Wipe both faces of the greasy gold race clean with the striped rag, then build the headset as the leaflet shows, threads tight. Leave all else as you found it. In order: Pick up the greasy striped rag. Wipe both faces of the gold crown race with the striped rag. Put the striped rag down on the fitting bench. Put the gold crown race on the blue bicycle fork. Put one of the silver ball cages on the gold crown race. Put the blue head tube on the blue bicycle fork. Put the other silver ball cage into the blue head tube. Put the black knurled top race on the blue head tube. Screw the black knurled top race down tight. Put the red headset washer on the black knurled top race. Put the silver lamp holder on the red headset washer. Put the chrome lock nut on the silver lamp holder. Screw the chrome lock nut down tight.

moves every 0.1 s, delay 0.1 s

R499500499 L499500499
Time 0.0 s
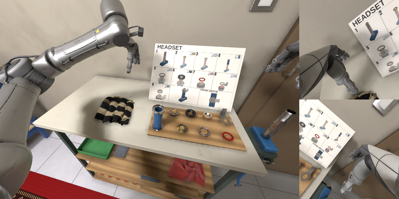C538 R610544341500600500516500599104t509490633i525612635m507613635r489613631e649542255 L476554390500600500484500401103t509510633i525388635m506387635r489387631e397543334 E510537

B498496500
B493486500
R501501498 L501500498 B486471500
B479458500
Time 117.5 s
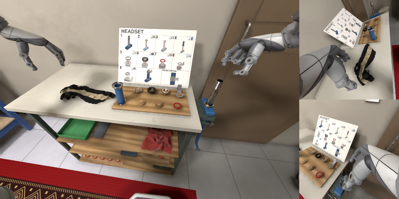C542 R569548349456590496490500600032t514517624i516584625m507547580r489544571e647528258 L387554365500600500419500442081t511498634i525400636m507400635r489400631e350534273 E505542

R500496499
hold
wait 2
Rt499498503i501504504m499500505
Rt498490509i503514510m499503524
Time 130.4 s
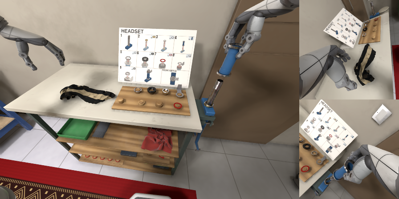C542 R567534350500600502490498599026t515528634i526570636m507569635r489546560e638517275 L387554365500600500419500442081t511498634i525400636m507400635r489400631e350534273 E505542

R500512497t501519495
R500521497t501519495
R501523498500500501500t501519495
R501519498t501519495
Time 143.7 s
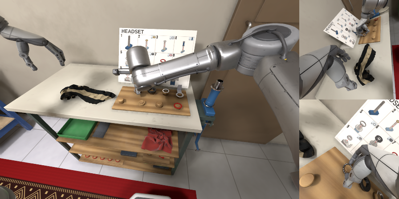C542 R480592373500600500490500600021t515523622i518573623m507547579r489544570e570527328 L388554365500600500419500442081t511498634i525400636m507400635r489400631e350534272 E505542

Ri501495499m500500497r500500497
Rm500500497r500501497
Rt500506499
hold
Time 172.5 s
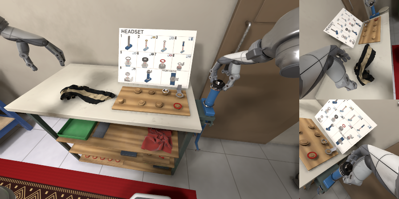C542 R567565349500600500480500598043t513519634i526579635m507578636r489544571e634498261 L387554365500600500419500442081t511498634i525400636m507400635r489400631e350534273 E505542

R500501498501558500500t502526495i499487498m499488496r500500497e462470536
R499501499500559499500t503532491i498484496m500485494r500500497
R499500499500559499500t502530492m500486495r500500497e444466540
R499501499500558499500t503532491i498484496m500485495r500500497
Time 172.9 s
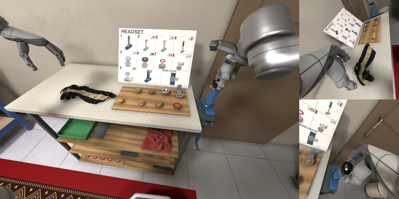C542 R567565349499600500556500583040t514522634i526578635m506577635r489544568e621489274 L387554365500600500419500442081t511498634i525400636m507400635r489400631e350534273 E505542

R499500499500558499500t503532491r500500497e443477535
R499500499499558499500t503532491r500500497
R499501500499558499500t502532491r500501497e447487528
R499501500499558500500t502532490r500501497
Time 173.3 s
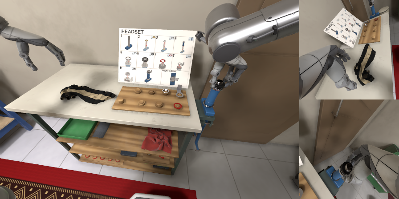C542 R567565348500600501600500505039t514522634i526578635m506576635r489544564e595479289 L387555365500600500419500442081t511498634i525400636m507400635r489400631e350534273 E505542

R500501499499559500500t502532490r500501497e445489519
R500502499498559500500t502531491r500501498e419481512
R500500501499554500500t502532491m500487496e409483510
R500499503501535500500t502532491r500502499e439495508
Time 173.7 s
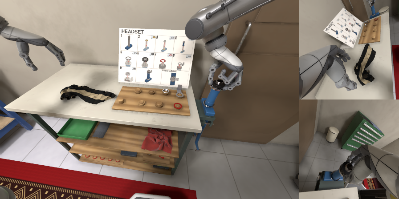C542 R566566348500600499579500438038t514521634i526577635m506575635r489545561e577474293 L387554365499600500419500442081t511498634i525400636m507400635r489400631e350534273 E505542

R501499502501515501500t502532491
Rt502530491i498483496m500486495
Rt502531491
Rt502531491
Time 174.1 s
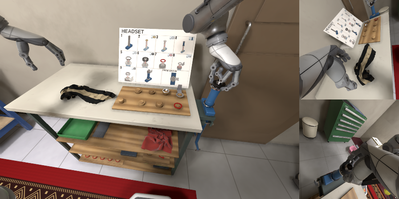C542 R566565348499600500555500417039t514522634i526578635m506576635r489547560e562473295 L388554365500600500419500442081t511498634i525400636m507400635r489400631e350534273 E505542

Rt502531491
Rt501522495i498488498m500490497
R502499501501499500500t500507499i499497499m500497499
R503499501501494500500t500499500i500501500m500501500
R503499501500477500500e522498495
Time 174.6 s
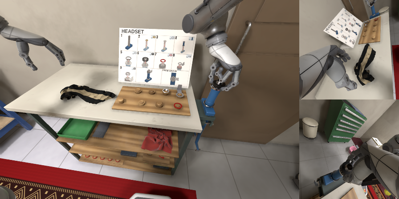C542 R566565348500600500557500418041t514521634i526579635m506577636r489547560e562472295 L388554365500600500419500442081t511498634i525400636m507400635r489400631e350534273 E505542

R503499501500459500500i500501500e534495488
R502500500501449501500t500500499i500501500m500500499
R501501498501447501500t500497500i500503500m500502500e536494479
R500501498500446500500t499497500i500505500m500506500r500498504e552503481
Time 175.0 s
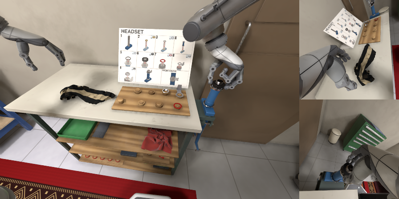C542 R567565349500600500592500460044t513519634i526580635m506579635r489547560e571470290 L387554365500600500419500442081t511498634i525400636m507400635r489400631e350534272 E505542

R501501499500446500500i500503500m501506500r500499505e567515484
R502501499501447501500t500499500m501503500r500499506e567519481
R502501499501447501500t500501500r500499506e564522478
R501502498500447501500e564530477
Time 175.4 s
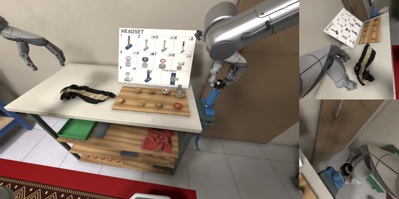C542 R567565349501600500591499542051t513516634i526584635m507584636r489545567e601476281 L387554365500600500419500442081t511498634i525400636m507400635r489400631e350534272 E505542

R500502499500447501500r500498504
R502502499500447501500
R502501499500447501500t500501500
R502501499500446501500r500500501e541531466
